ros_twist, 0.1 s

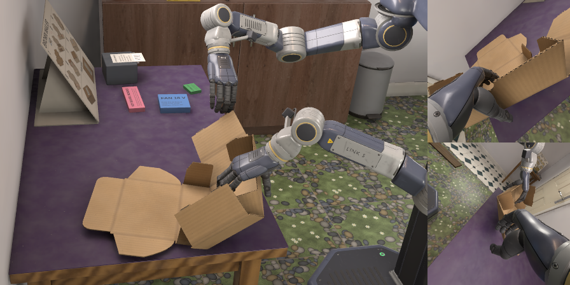R 602 -115 160, 7 0 -100, -8 100 -1, 36, tips 15 21 124, 21 72 126, 4 72 125, -12 73 122, -27 75 110. L 615 198 94, -2 -10 -99, -97 23 0, 91, tips 15 7 125, 21 -100 126, 4 -100 125, -13 -100 121, -27 -98 105. Base. Camera 968 1250 876, -21 -83 -51, -98 21 7

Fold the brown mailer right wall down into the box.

right_twist: {linear: {x: -0.003, y: 0.001, z: -0.001}, angular: {x: 0.00, y: 0.00, z: 0.00}}
right_gripper: {position: 0.036}
right_thumb: {thumb_x: 0.000, thumb_y: 0.000, thumb_z: 0.000}
right_index: {index_x: 0.000, index_y: 0.000, index_z: 0.000}
right_middle: {middle_x: 0.000, middle_y: 0.000, middle_z: 0.000}
right_ring: {ring_x: 0.000, ring_y: 0.000, ring_z: 0.000}
right_little: {little_x: 0.000, little_y: 0.000, little_z: 0.000}
left_twist: {linear: {x: 0.002, y: 0.002, z: -0.178}, angular: {x: -0.01, y: 0.05, z: -0.04}}
left_gripper: {position: 0.091}
left_thumb: {thumb_x: 0.000, thumb_y: 0.000, thumb_z: 0.000}
left_index: {index_x: 0.000, index_y: 0.000, index_z: 0.000}
left_middle: {middle_x: 0.000, middle_y: 0.000, middle_z: 0.000}
left_ring: {ring_x: 0.000, ring_y: 0.000, ring_z: 0.000}
left_little: {little_x: 0.000, little_y: 0.000, little_z: 0.000}
cmd_vel: {linear: {x: 0.000, y: 0.000}, angular: {z: 0.00}}
